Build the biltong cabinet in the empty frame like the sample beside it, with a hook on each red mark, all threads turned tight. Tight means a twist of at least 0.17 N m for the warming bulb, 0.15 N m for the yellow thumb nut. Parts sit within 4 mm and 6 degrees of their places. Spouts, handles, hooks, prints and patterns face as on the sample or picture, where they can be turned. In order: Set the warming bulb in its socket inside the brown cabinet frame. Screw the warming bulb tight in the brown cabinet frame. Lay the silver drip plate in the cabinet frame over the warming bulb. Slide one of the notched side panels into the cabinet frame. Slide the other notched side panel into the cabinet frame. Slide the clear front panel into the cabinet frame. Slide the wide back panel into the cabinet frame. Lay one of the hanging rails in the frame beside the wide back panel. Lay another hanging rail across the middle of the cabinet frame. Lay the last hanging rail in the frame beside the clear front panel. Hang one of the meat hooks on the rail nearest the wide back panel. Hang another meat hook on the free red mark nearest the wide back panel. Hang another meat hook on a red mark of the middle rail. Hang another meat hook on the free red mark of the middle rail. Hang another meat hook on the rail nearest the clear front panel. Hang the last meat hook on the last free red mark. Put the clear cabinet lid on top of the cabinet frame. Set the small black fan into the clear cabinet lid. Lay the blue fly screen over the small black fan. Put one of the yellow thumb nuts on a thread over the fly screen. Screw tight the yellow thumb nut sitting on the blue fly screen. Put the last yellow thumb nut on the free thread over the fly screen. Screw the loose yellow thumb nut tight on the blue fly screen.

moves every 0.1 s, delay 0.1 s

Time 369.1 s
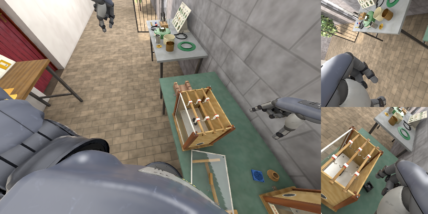C556 R587587291496600499475500597062t515495625i515600626m506544574r490540566l478539559e624588212 L439550390471595512464500407016t515475624i516432626m506457574r490460566l479461559e393502300 E521556

R510549487499506502500e474528460
R508550485499506503500e469528462
R505550484499507503500
R501549482499507503500
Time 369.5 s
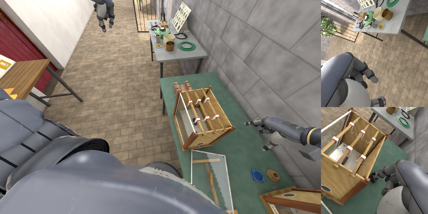C556 R591608285491600499483500599062t515494624i515600626m506544574r490540566l479539560e612600195 L439550390471595512464500407016t515475624i516432626m506457574r490460566l479461559e393502300 E521556

R497547480500507503500
R494546479500507503500
R492546478499507503500
R489544476499507503500
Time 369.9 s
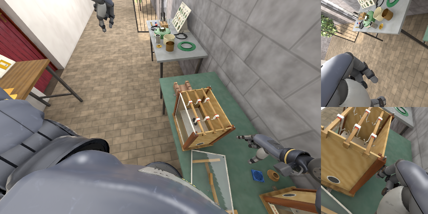C556 R590629277486599500494500600062t515494624i515599626m506544574r490540566l479539560e595608179 L439550390471595512464500407016t515475624i516432626m506457574r490460566l479461559e393502300 E521556

R487543475500506503500
R485542475500506503500e453501472
R484541475500506503500
R483541474500506503500
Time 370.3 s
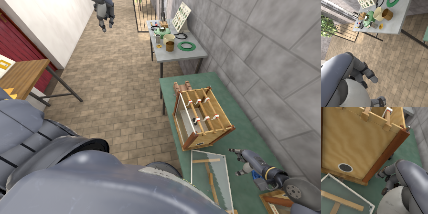C556 R585648267481598501504500600062t515494624i515599626m506544574r490540566l479539560e576609166 L439550390471595512464500407016t515475624i516432626m506457574r490460566l479461559e393502300 E521556

R482541474500506503500
R483541476501505502500 L500500500
R484541478501504502500
R488537482500503502500
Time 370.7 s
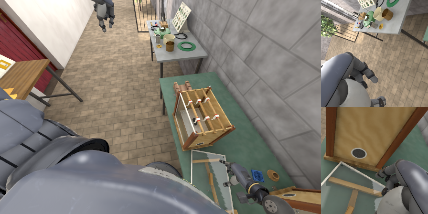C556 R577666256477597503512500599062t515494624i515599626m506544574r490540566l479539560e560606157 L439550390471595512464500407016t515475624i516432626m506457574r490460566l479461559e393502300 E521556

R492532487500503501500e486501499
R495524493500502501500
R497516497
R500508500
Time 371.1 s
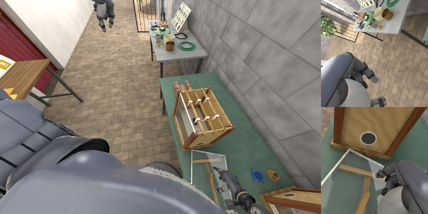C556 R573680250475597504517500599062t515494624i515599626m506544574r490540566l479539560e554605156 L439550390471595512464500407016t515475624i516432626m506457574r490460566l479461559e393502300 E521556

hold
R500500500
hold
R500501500t500504500i500499500
R500505501t500505500i500498500
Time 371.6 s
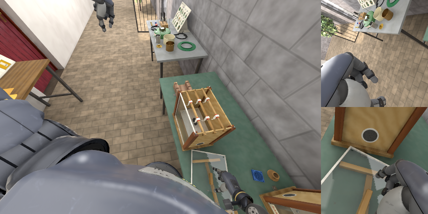C556 R573682250475597504516500599062t515495624i515599626m506544574r490540566l479539560e554606156 L439550390471595512464501407016t515475624i516432626m506457574r490460566l479461559e393502300 E521556

R500511501i500498500
R500515501500501500500t500504500i500497500
R501517500t500504500i500497500
R500516500t500504500i500497500
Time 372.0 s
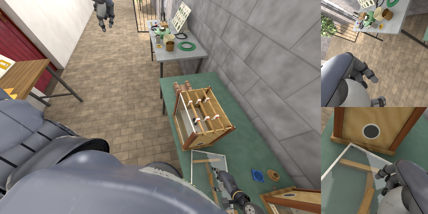C556 R573687250475597504517500599054t515500625i515596626m506544574r490540566l479539560e554607158 L439550390471595512464500407016t515475624i516432626m506457574r490460566l479461559e393502299 E521556

R500513500t500504500i500497500
R500510500t500504500
R500508500t500504500i500497500
Rt500504500
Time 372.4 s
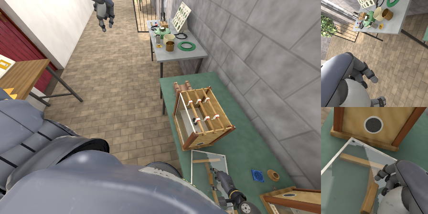C556 R573692250475597505517500598048t516505625i515592626m506544574r490540566l479539560e555609160 L439550390471595512464501407016t515475624i516432626m506457574r490460566l479461559e393502300 E521556

Rt500504500i500498500
Rt500504500i500498500
Rt500504500i500498500
Rt500499500i500498500
Ri500498500
Ri500498500
Ri500498500
Rt500499500i500497500
hold
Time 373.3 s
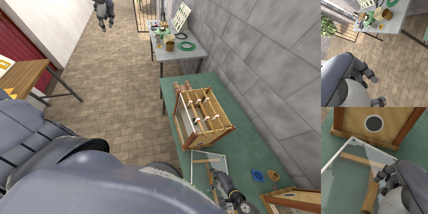C556 R573693250475597504517500598042t515508625i515586626m506544574r490540566l479539560e556609160 L439550390471595512464500407016t515475624i516432626m506457574r490460566l479461559e393502300 E521556

Ri500498500
Ri500497500
hold
Ri500497500
Rt500499500i500496500
hold
Rt500501500i500500499
Rt500511500i500491499m500500499r500500499l500500499
Rt501523498i502479497m500500497r500500497l500500497
Rt502534494i503468492
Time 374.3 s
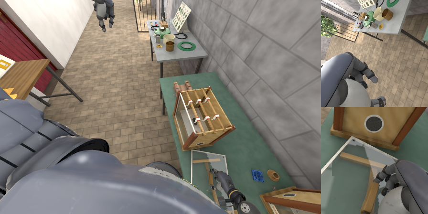C556 R573693250475597504517500598038t515509625i515581625m506544574r490540566l479539560e556609160 L439550390471595512464500407016t515475624i516432626m506457574r490460566l479461559e393502299 E521556

Rt502533493i503468491m500500497r500500497l501500497
Rt502536492i504465490m500500497r500500497l501501497
Rm500500497r500500497e495501502
Rm500500497r500500497l500500498e481506506
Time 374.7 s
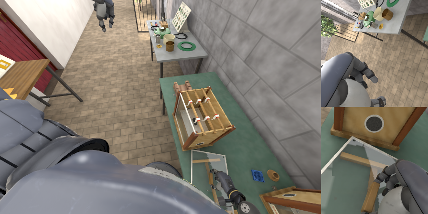C556 R573693250475597504517500599035t515511625i515579625m506544570r490540562l479539556e556609160 L439550390471595512464500407016t515475624i516432626m506457574r490460566l479461559e393502299 E521556

Rm500500497r500500497l500500498e469511511
R500500500e464513516
Rm501500497r500501498l500501498e463512519
Re465512522
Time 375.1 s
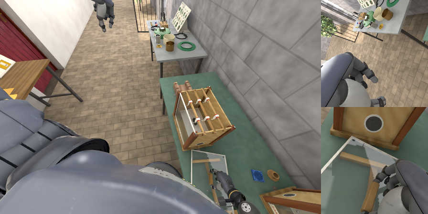C556 R573693250475597505518500598035t516511625i516579625m506544566r491540559l479540553e544613164 L439550390471595512464500407016t515475624i516432626m506457574r490460566l479461559e393502300 E521556

Rm500500497r499501499e466511525
Re468510527
Rm500501499r500501499l500501499e475508525
hold
